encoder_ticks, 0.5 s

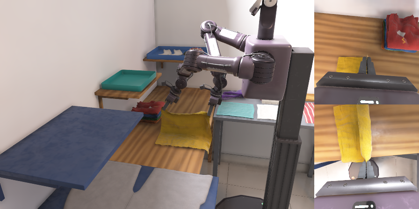R joints 111 15 -132 137 -55 -23 22, 308 -99 947, 24 1 -97, 0 -100 -1, 2. L joints 93 -11 -118 66 -59 -17 -10, 586 -100 954, 52 0 -86, 0 -100 0, 2. Torso joints 816. Base. Camera 166 1374 1624, 28 -88 -39, -96 -29 -3
3307,2223,545,3603,1421,1783,2296,2,3108,1921,700,2803,1381,1858,1930,2,816,0,0,2048

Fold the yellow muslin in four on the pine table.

3279,2210,571,3586,1388,1784,2309,0,3109,1950,700,2833,1400,1851,1931,5,815,0,0,2048
